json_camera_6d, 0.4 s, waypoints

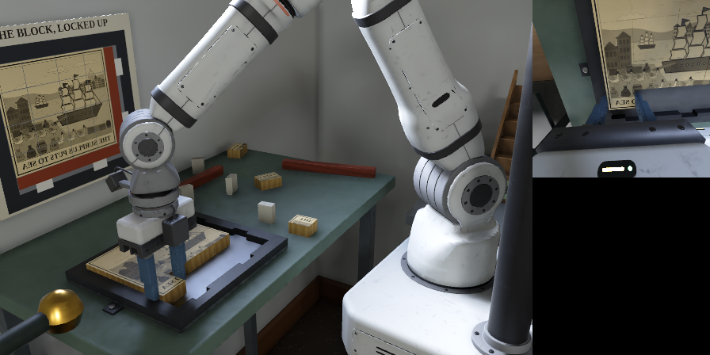R -150 156 779, 4 93 37, 56 -33 76, 47. Base. Camera 461, -4 -93 -37
{"arm": {"position": [-0.150, 0.156, 0.779], "rotation": [-0.829, -0.172, 0.532, 0.557, -0.326, 0.764], "gripper": 0.047}, "base": [0.000, 0.000, 0.000]}

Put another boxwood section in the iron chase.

{"arm": {"position": [-0.151, 0.157, 0.779], "rotation": [-0.830, -0.171, 0.531, 0.556, -0.326, 0.764], "gripper": 0.062}, "base": [0.000, 0.000, 0.000]}
